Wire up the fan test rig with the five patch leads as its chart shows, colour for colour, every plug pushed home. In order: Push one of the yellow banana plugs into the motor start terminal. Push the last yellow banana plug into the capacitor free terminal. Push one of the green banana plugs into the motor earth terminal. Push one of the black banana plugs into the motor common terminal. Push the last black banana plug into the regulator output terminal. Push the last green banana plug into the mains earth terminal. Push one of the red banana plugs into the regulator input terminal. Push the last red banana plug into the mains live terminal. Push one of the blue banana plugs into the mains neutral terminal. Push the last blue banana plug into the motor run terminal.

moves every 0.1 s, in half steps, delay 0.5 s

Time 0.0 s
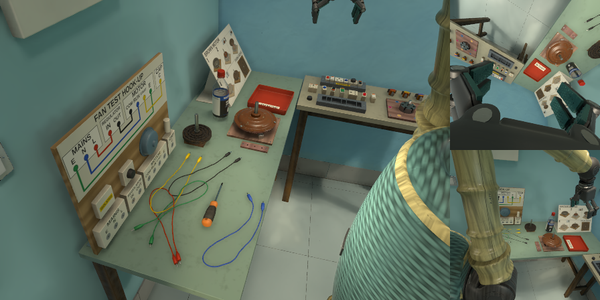C540 R588582514504594533400503505112e584492380

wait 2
R493506501
R482514504500500503500
R472524507499502506500
R462534507498502507500e499500524
R451544508496502508500e499500531
R441552509496502511500e497502538
R429562507496504514500e495502542
R423570505495506517500e494504548
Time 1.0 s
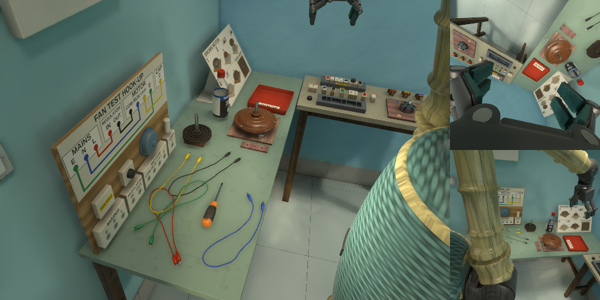C540 R585584514503594533400501505112e583492381

R416578500494506518500e495506555
R409584495492508519500e494508561
R402592488489510521500e494510566
R397596482487512523500e496514572
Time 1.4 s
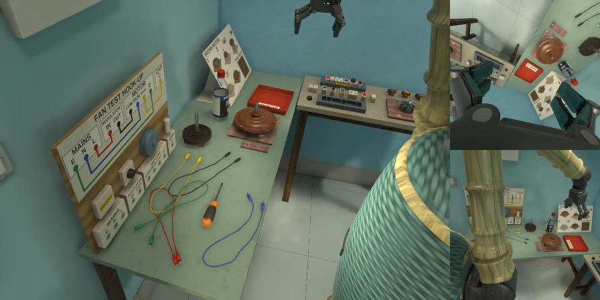C540 R574595516497595530400495508112e582492388

R392600473487516523500e497516577
R392602466486518524500e496518579
R388604456483518524500e497524587
R389600447485518522500e500528587
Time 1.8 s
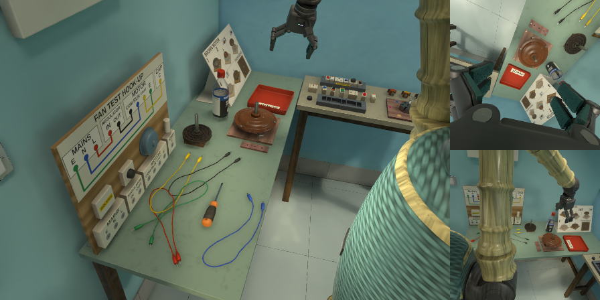C540 R555613516487596525403483514112e579494399

R390594442486518521500e501530586
R395584435489516519500e503532584
R397572431494512518500e506532582
R400560428496510518500e508534581
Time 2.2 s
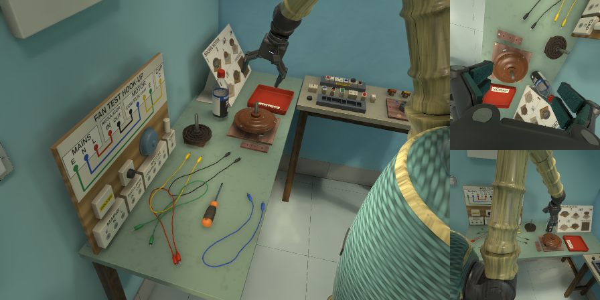C540 R532635510474595517409470528112e576498415

R403548426500508516500e510536577
R408538422500508516500
R412524421500510516500
R417514420500510516500
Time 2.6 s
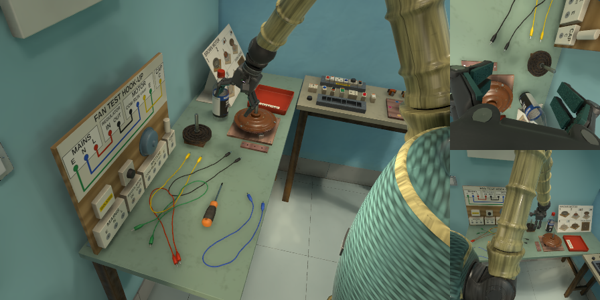C540 R508655497463592513418462542112e574505432

R424502420498512517500
R434494422495516517500e520552581
R445490427491520515500e518556580
R456490428487524513500e516562582
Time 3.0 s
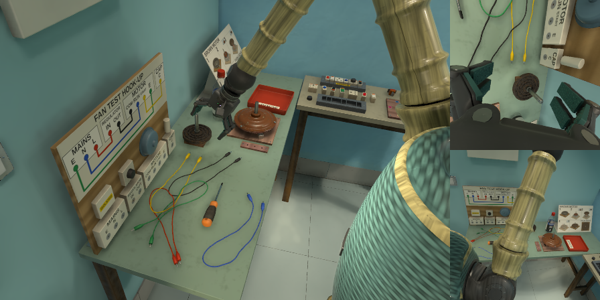C540 R488665481455588515426454548112e574513447

R469494432483528511500e516570582
R486500440479534509500e518578580
R498502448474538505500e519582579
R508502455472538504500e521580572
